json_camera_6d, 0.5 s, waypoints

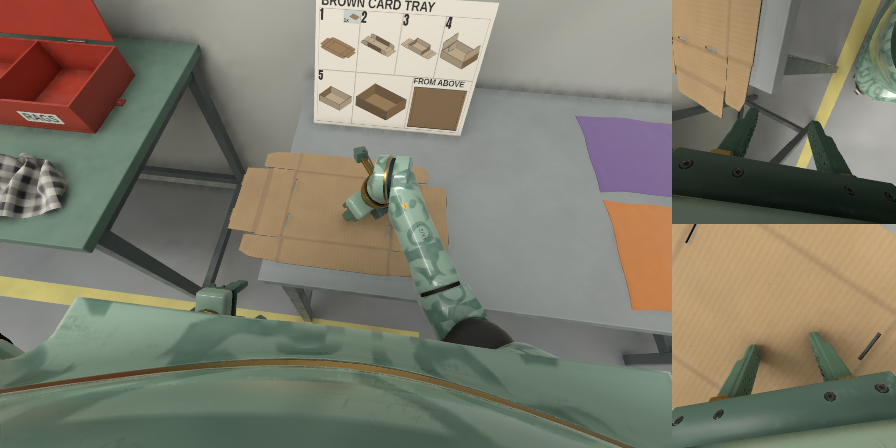R 53 -38 696, -22 19 96, 78 -55 29, 60. L -185 150 552, 6 -6 100, -10 99 7, 60. Base. Head 7 63. Camera 1400, 0 -45 -89
{"right": {"position": [0.053, -0.038, 0.696], "rotation": [-0.586, -0.810, 0.029, 0.780, -0.555, 0.288], "gripper": 0.060}, "left": {"position": [-0.185, 0.150, 0.552], "rotation": [0.994, 0.100, -0.051, -0.097, 0.993, 0.068], "gripper": 0.060}, "base": [0.000, 0.000, 0.000], "head": [0.120, 1.099]}

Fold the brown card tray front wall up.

{"right": {"position": [0.045, -0.026, 0.692], "rotation": [-0.588, -0.808, 0.034, 0.779, -0.555, 0.293], "gripper": 0.060}, "left": {"position": [-0.185, 0.151, 0.551], "rotation": [0.994, 0.100, -0.051, -0.097, 0.993, 0.067], "gripper": 0.060}, "base": [0.000, 0.000, -0.001], "head": [0.120, 1.099]}
